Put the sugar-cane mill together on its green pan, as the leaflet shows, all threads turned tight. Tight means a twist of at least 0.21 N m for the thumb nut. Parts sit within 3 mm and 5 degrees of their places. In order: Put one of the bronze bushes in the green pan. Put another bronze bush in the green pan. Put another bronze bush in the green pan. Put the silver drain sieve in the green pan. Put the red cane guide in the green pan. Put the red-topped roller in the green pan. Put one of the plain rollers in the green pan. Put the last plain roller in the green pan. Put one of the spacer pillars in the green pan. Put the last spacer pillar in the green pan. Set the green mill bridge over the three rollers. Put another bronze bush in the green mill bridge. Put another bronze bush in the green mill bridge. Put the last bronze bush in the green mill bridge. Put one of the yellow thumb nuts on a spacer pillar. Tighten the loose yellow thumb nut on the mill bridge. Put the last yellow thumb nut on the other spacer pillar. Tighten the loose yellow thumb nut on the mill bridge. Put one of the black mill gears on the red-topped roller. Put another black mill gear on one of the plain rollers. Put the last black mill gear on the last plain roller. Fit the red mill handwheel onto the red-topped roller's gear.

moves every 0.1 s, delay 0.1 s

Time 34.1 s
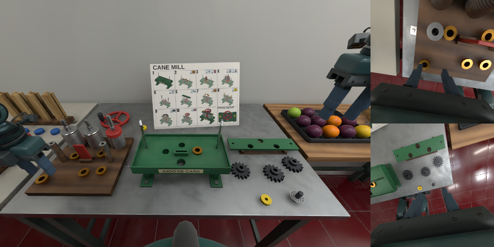C538 R588551317500600500600500496047e629530263 L393600312500600500600500496047e368543241 E500538

L492504499500498500500
L497502499
hold
hold
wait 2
L501509501
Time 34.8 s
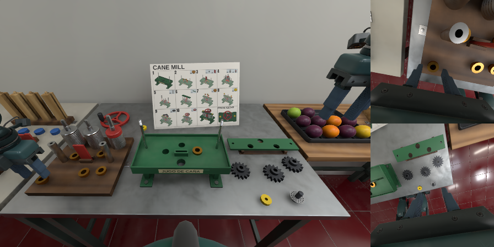C538 R588552317500600500600500496047e629530263 L389602312500600500600500499047e368544240 E500538

L502517501
L501515500
L500507500
hold
L500501500
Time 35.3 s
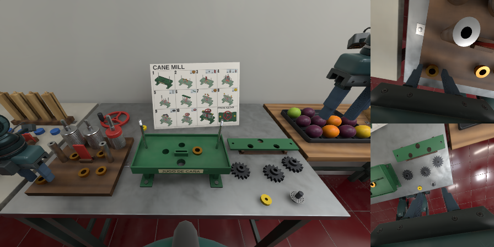C538 R588552317500600500600500496047e629530264 L389608312500600500600500499047e368544240 E500538

L500500500501500500460
L500500500501500500460
L500500500500500500460
L500500500500500500465
hold
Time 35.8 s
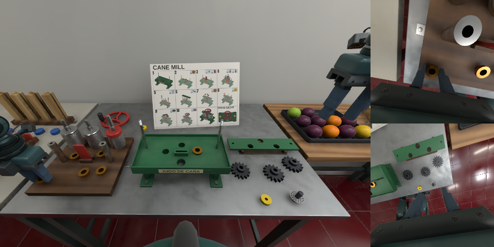C538 R588552317500600500600500496047e629530264 L389608312500600500600500499032e368544240 E500538

hold
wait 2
L506489501
L515478503
L529471507
L539470509e505486524
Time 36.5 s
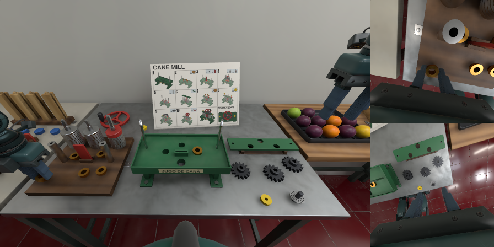C538 R588551317500600500600500496047e629530264 L394602313500600500600500499031e368543243 E500538

L545469510e507481529
L546470510
L546470510
L546469510
L546469510
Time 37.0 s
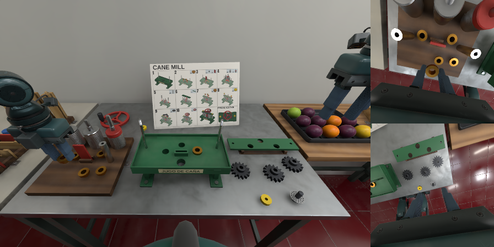C538 R588551317500600500600500496047e629530263 L416587318499600500600501499031e372535256 E500538

L546470510
L546470510e523476532
L546470510e527472530
L546469510
L545470510
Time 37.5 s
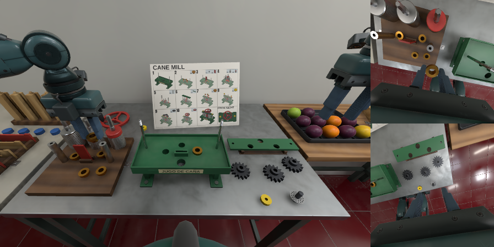C538 R588552317500600500600500496047e629530263 L443569324499600500600501499031e387519277 E500538

L546474510
L548479510
L551487511e541484525
L552495511e542488523
L549508511e540496522
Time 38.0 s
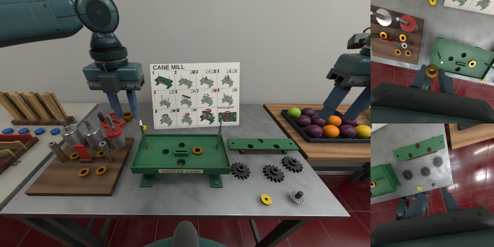C538 R588552317500600500600500496047e629530263 L470557329499600500600501499031e408510292 E500538

L544520510e536503521
L539533509e531510519
L535541508e528515518
L532545507e527519517
L530543506e526520515
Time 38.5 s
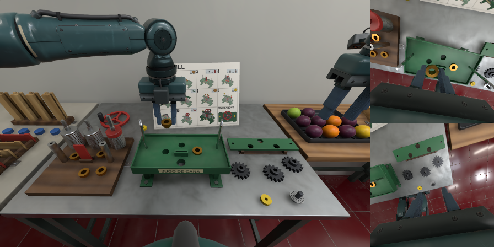C538 R588552317500600500600500496047e629530263 L490570334499600500600501499031e423514300 E500538

L520536504e518517510
L509526502e508512506
L502516501e502507503
L500509501e500504501
L499504500e500503501
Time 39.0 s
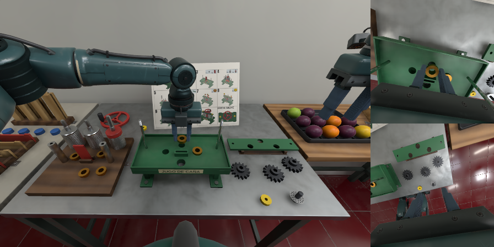C538 R588552317500600500600500496047e629530263 L500587336500600500600500499031e431522305 E500538

hold
hold
L500500500
hold
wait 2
L500502500
